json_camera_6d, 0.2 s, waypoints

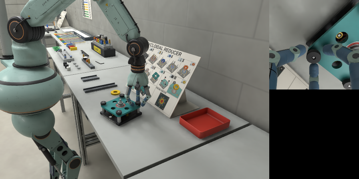R 14 57 920, 0 91 42, -85 -22 48, 35, tips 0 -25 147, 22 13 146, -22 12 146. Base. Camera 1305, 0 -91 -42
{"arm": {"position": [0.014, 0.057, 0.920], "rotation": [-0.530, 0.360, -0.768, -0.848, -0.222, 0.482], "gripper": 0.035, "thumb": [0.000, -0.025, 0.147], "index": [0.022, 0.013, 0.146], "middle": [-0.022, 0.012, 0.146]}, "base": [0.000, 0.000, 0.000]}

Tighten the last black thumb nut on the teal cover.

{"arm": {"position": [0.015, 0.056, 0.920], "rotation": [-0.593, 0.342, -0.729, -0.805, -0.248, 0.539], "gripper": 0.025, "thumb": [0.000, -0.019, 0.147], "index": [0.018, 0.011, 0.146], "middle": [-0.018, 0.010, 0.146]}, "base": [0.000, 0.000, 0.000]}
